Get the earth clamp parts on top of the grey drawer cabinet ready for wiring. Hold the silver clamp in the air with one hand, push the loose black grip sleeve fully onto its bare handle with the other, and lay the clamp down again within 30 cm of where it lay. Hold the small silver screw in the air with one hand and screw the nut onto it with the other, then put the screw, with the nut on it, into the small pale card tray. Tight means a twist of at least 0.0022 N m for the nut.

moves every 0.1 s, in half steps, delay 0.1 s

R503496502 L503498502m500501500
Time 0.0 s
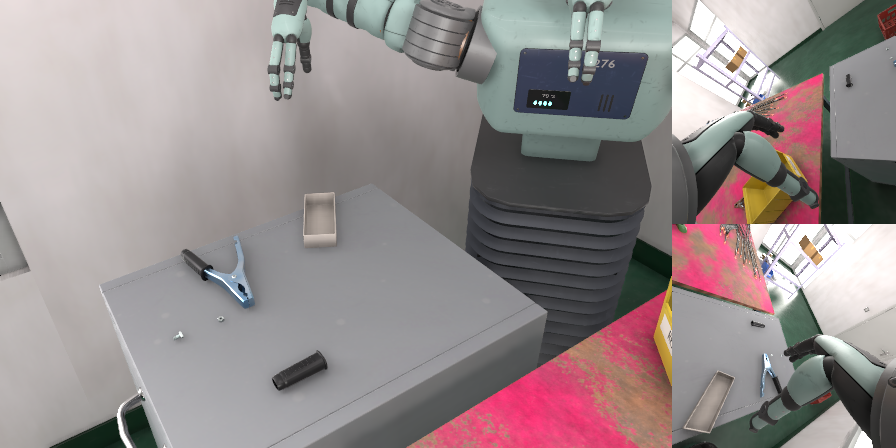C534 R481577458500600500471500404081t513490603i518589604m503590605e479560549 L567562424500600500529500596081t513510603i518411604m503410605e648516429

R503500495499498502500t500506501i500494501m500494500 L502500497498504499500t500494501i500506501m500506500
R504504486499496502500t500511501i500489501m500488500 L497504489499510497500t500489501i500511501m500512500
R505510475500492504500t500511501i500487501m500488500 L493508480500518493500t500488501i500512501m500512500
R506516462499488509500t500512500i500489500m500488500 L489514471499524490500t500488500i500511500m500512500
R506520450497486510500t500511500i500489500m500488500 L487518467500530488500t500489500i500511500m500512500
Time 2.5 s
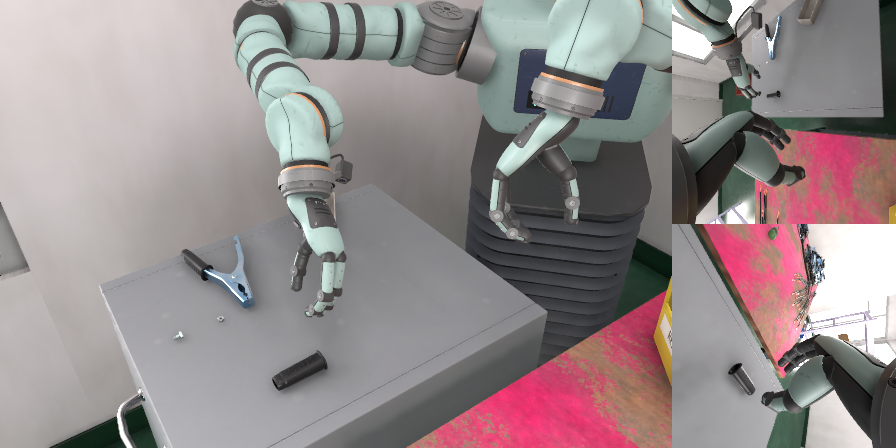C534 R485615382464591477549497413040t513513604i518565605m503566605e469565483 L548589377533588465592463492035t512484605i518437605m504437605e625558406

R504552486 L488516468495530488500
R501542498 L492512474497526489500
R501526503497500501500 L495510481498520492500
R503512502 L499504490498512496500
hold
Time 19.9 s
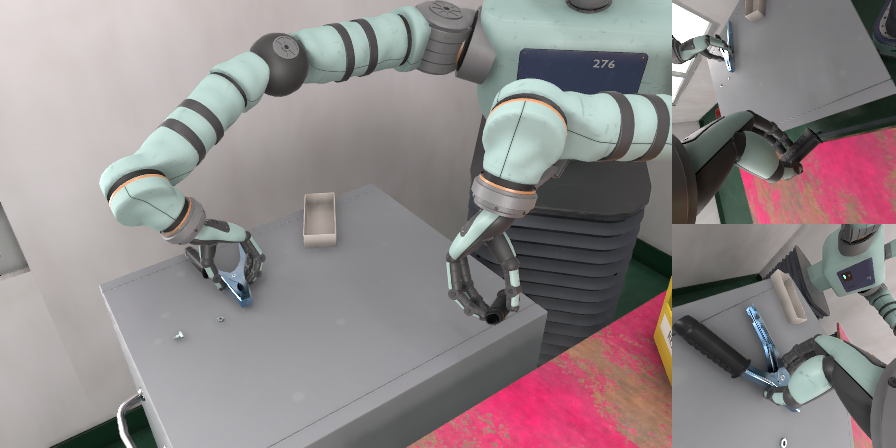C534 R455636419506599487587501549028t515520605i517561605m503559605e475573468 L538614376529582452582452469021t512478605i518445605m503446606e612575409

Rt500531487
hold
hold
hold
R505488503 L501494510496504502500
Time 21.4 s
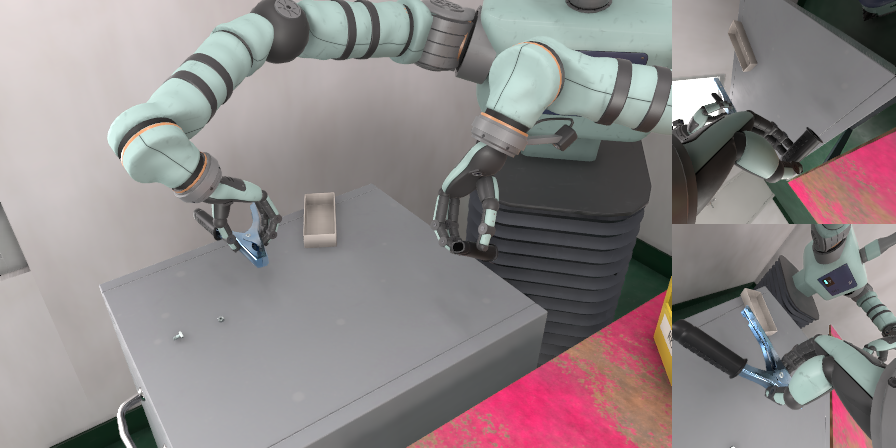C534 R465617417502600496588500548027t513521604i517562605m504559605e476561469 L533604395492566425572452450021t512478605i518445605m503446606e622574404

R571488485519502506500 L494478547481530510500
R568488486518504508500 L494476547481530510500
R568486486517504507500 L494476547481530510500
R570488487517502507500 L494478547481530510500
R570488487517502507500 L494476547481530510500
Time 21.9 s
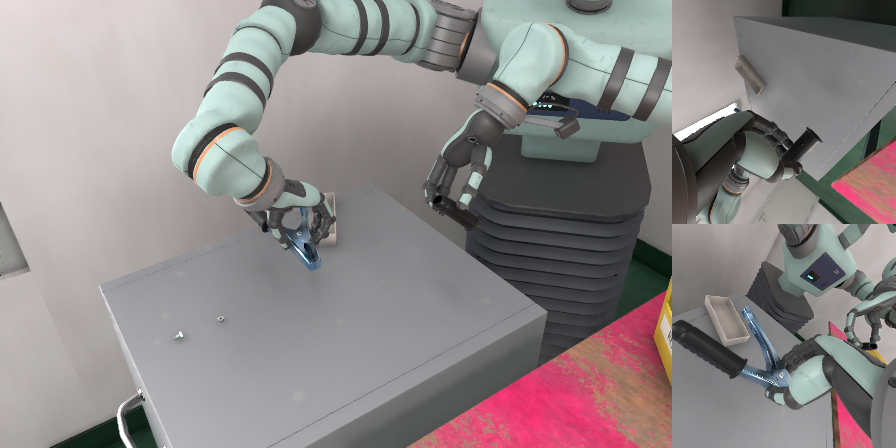C534 R483615413494599513589499546027t513521604i517562605m504560605e482557463 L529598407465550421561448440021t512478605i518445605m503446606e624575403

R570488487518502506500 L494476547482530511500
R568488486519502507500 L493478544481530512500
R568488486518502508500 L493478544480530511500
R569488484517504507500 L492478546481530510500
R570488487517504507500 L492476546481530510500
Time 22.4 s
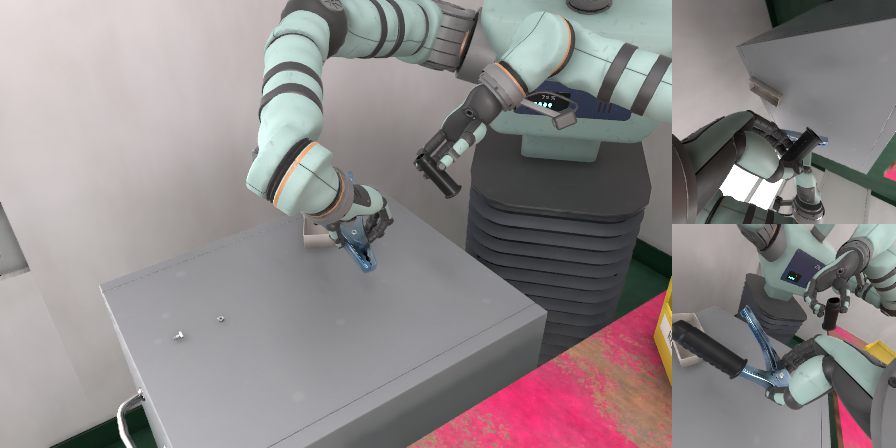C534 R501612409488594531590498544027t512521604i517562605m504560605e491556454 L526592420439530427548442435021t512478605i518445605m503446606e624577403

R567490488517502507500 L493476544480530511500
R559492490515502506500 L493478544480530511500
R548492493512502507500 L492478542481530510500
R535494495509500505500 L492478542481530510500
R524494498506500501500 L492480542481530510500
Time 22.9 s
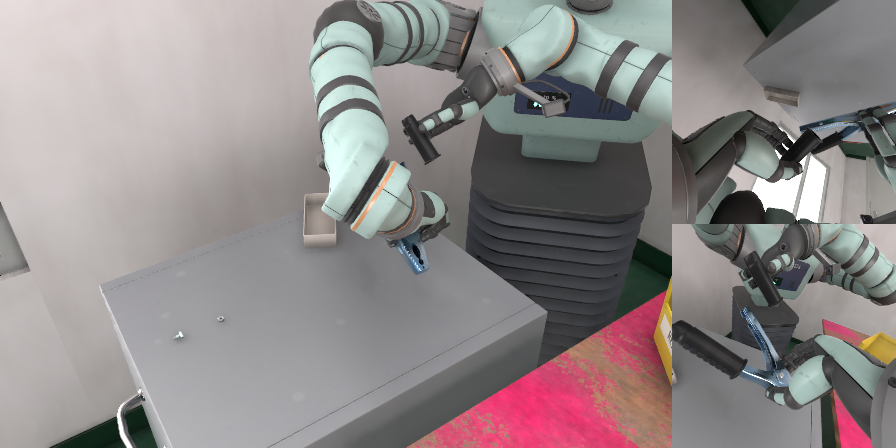C534 R517610405482588544591498541027t512521604i517562605m504560605e502558445 L522586432418511444535433435021t512478605i518445605m503446606e623579403

R512496503 L491482539482530511500
L492484534481528512500
L493494519482526511500
L498506503484522507500
L504516486491514504500
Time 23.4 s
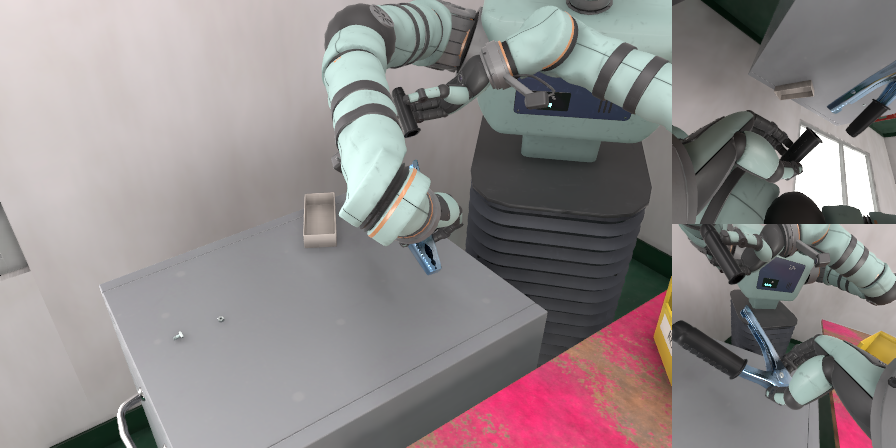C534 R520610405482586547591497541027t512521604i517562605m504560605e505558443 L519582442406495468525425439021t512478605i518445605m503446606e623581403

L507520476
R504496505 L506512482
hold
hold
hold
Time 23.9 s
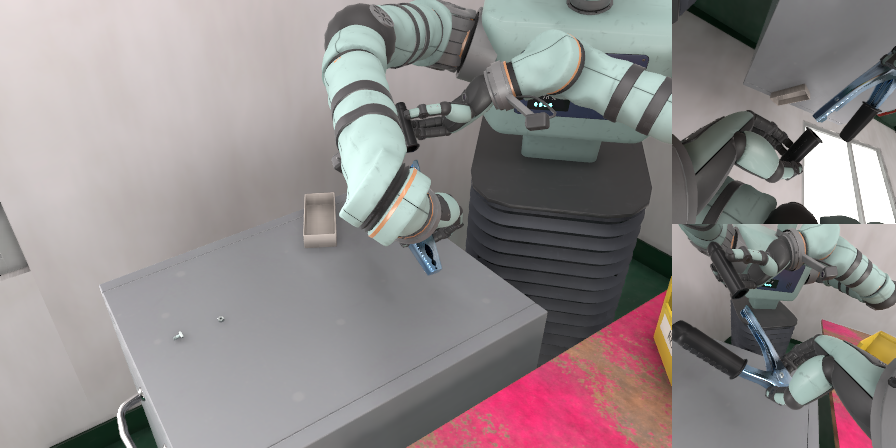C534 R520610404482586547591497541027t512521604i517562605m504560605e504558443 L519586438404492474523423441021t512478605i518445605m503446606e627584402

hold
hold
R501498505 L502496501
R501498505
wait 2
E506491
E521468
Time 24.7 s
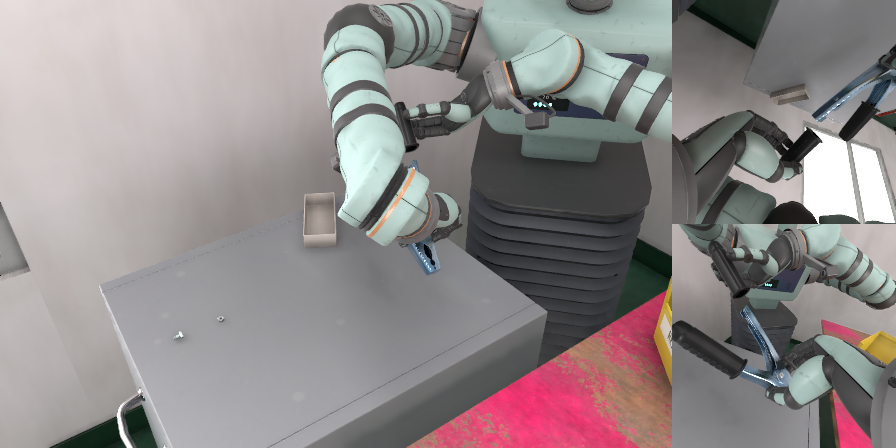C534 R519610405482586547591497541027t512521604i517562605m504560605e504558443 L519586438404492474523423441021t512478605i518445605m503446606e627584402

E540437
E554416
E555414
E542435
hold
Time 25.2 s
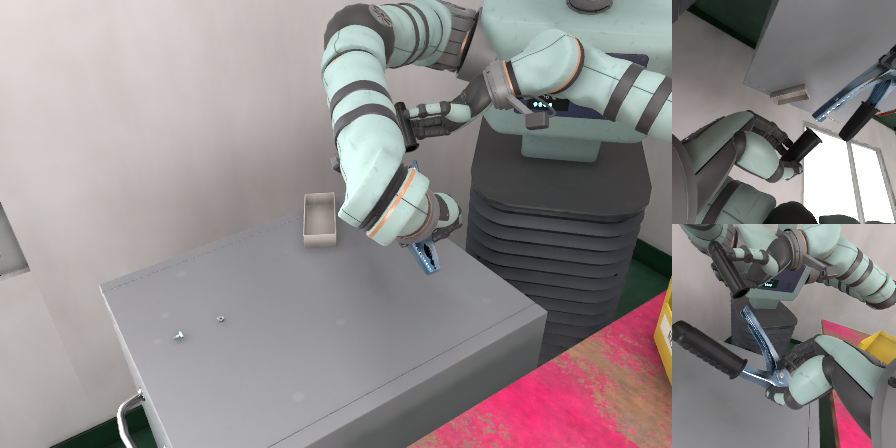C534 R519610405482586547591497541027t512521604i517562605m504560605e504558443 L519586438404492474523423441021t512478605i518445605m503446606e627584402

hold
hold
hold
hold
hold
L503498503499500501500
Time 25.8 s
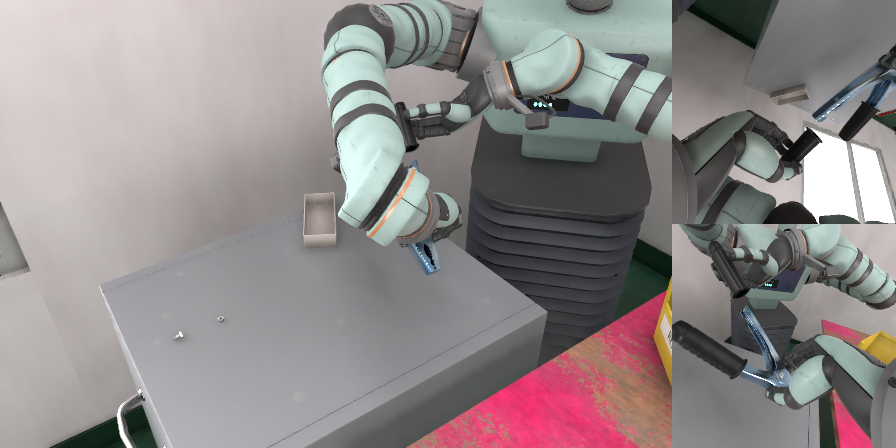C534 R519610405482586547591497541027t512521604i517562605m504560605e504558443 L519586438404492474523423441021t512478605i518445605m503446606e627584402

L503502503496500501500
L504508504493502504500
L506516506489504505500
L506520506486502505500
L506516506487502504500
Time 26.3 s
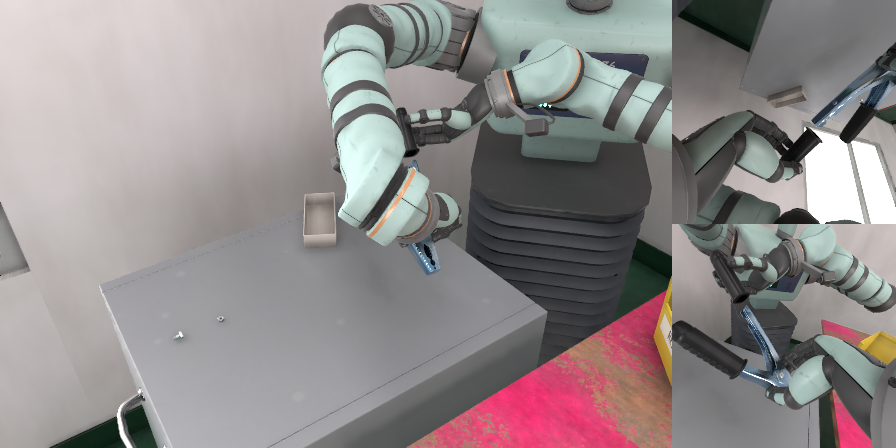C534 R519610405482586547591497541027t512521604i517562605m504560605e504558443 L520589438404487476524419446021t512478605i518445605m503446606e627587402

L504512504491502503500
L504506504
L503500503499500501500
L503496503
hold
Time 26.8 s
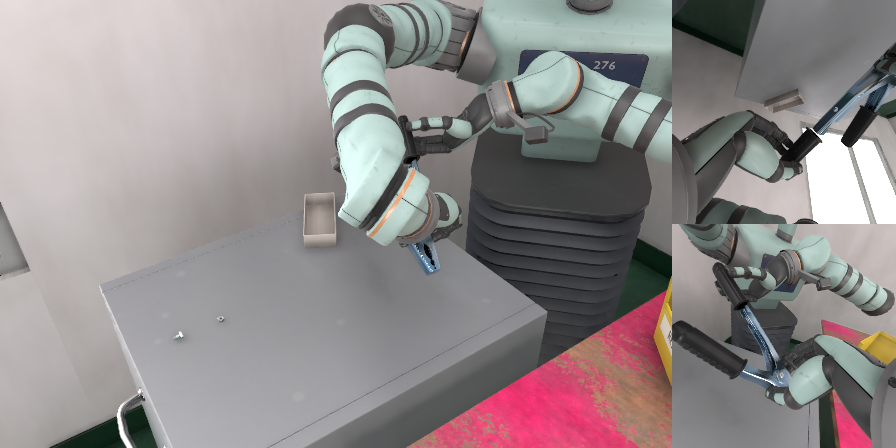C534 R519610405482586547591497541027t512521604i517562605m504560605e504558443 L520591439404484478526417450021t512478605i518445605m503446606e628590402

hold
L503498500
hold
L501500499
L503500497
L504500496
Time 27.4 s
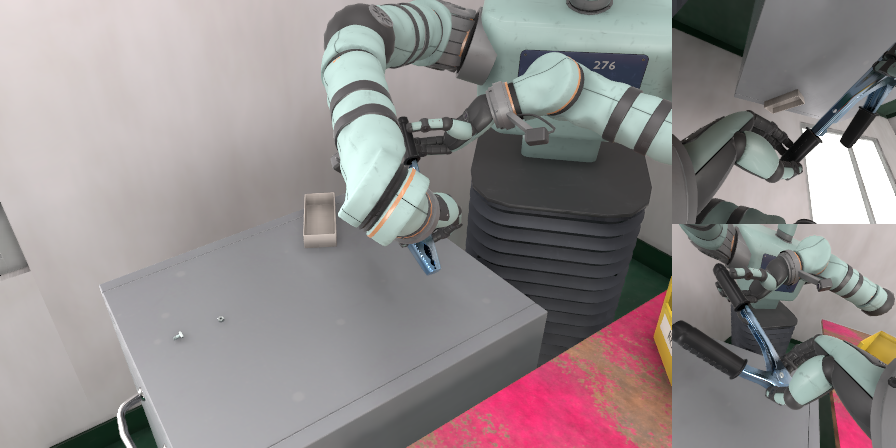C534 R519610405482586547591497541027t512521604i517562605m504560605e504558443 L520592438404484478526417450021t512478605i518445605m503446606e628590402

L504502496
L503502494
L503502494
L503500497
hold
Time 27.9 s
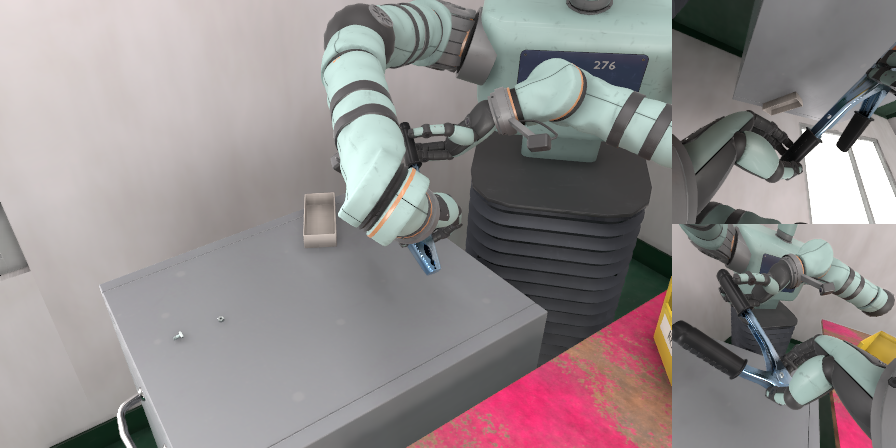C534 R519610405482586547591497541027t512521604i517562605m504560605e504558443 L521593436404484478525417450021t512478605i518445605m503446606e630591402

L501496501
hold
L503498500
L504504493e508510500
L505510485e516512499
L506512477e520508498
L508514473e521508496
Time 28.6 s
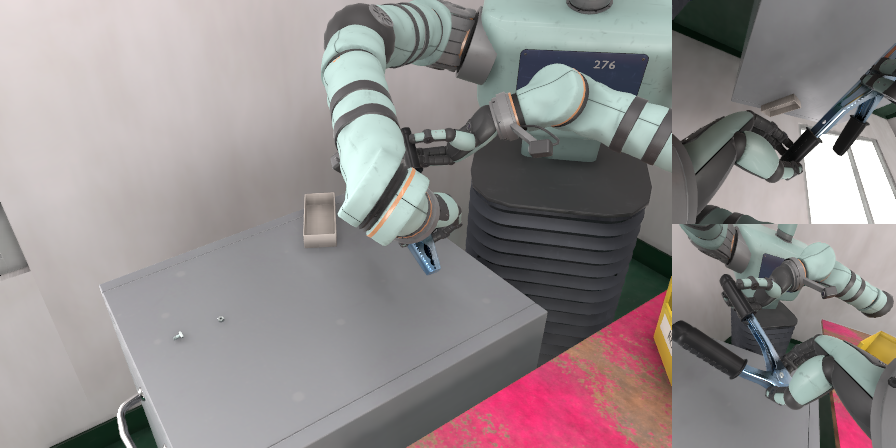C534 R519610405482586547591497541027t512521604i517562605m504560605e504558443 L521594434404484478525417450021t512478605i518445605m503446606e631592402

L508516473
L506516475
L505512479
L503508486
L503504492
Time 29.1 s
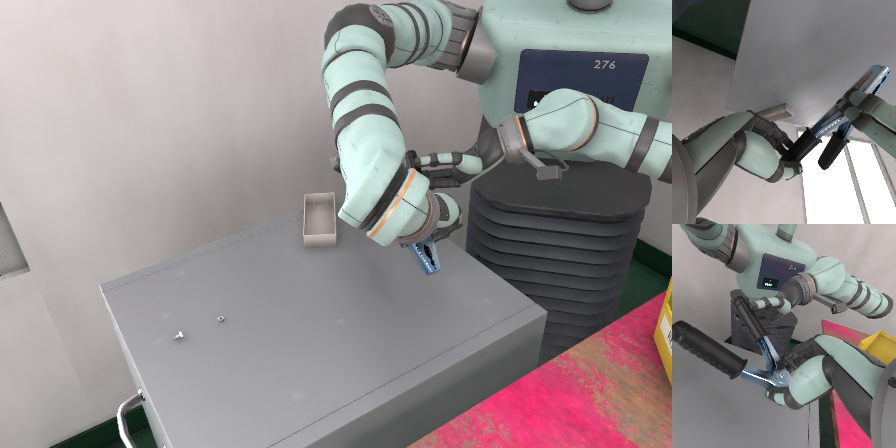C534 R519610404482586547591497541027t512521604i517562605m504560605e504558443 L522599427404484478526417450021t512478605i518445605m503446606e636594401

L502502493
L502502493
L502502493
hold
hold
